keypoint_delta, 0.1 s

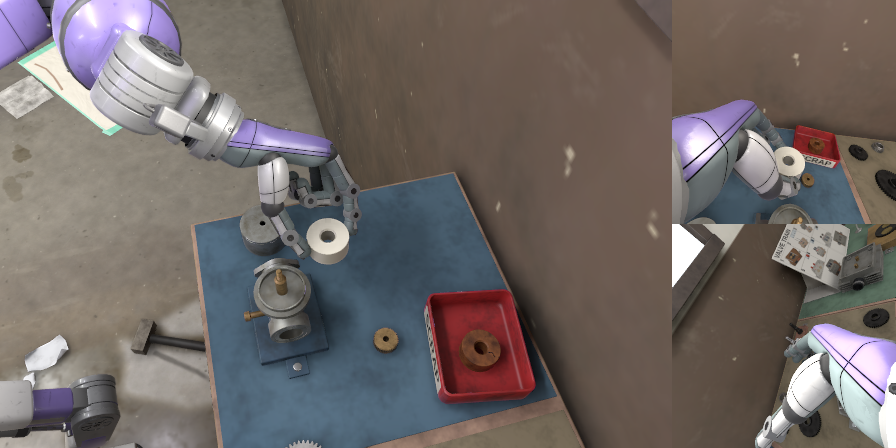R 17 341 -70, 74 29 61, 50 36 -79, 96, tips 15 -12 123, 21 106 124, 4 106 125, -13 107 122. L -7 468 293, 34 73 -59, -87 0 -49, 24, tips 15 -20 124, 15 -73 125, 6 -44 64, -10 -42 57. Camera 611, 0 84 55, 100 -1 0

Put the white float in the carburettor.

R500500500 L473489483503500505478500486t501488498i501511498m500499499r499499499
